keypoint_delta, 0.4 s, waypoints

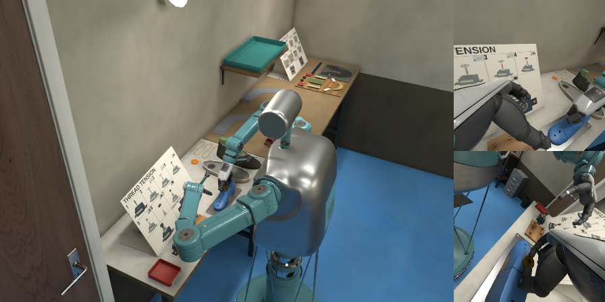R 19 1331 1523, 0 100 1, -54 1 -84, 10, tips 16 29 106, 19 65 108, 6 44 63. L -90 1219 1383, 50 70 51, 81 -16 -57, 85, tips 15 3 125, 21 -96 125, 4 -96 126. Base. Camera 1405, 1 59 81, 100 -2 0

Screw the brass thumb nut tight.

R502500500502501477496500519t502508497i501492497m500500499 L500499500504500498497501503t500501500i500500500m500499500 B500500500
